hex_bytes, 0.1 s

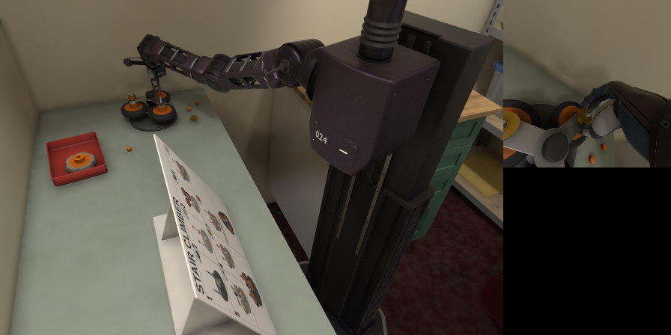R -331 642 1194, 0 100 -1, -17 1 99, 25, tips 7 21 104, 20 59 105, 5 59 105, -8 34 47, -18 35 43. Base. Camera 746, 2 65 76, 100 -2 0

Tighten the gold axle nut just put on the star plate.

8018028048017FE54AAA98008008008017F97F3800800800800800800800800800800800800
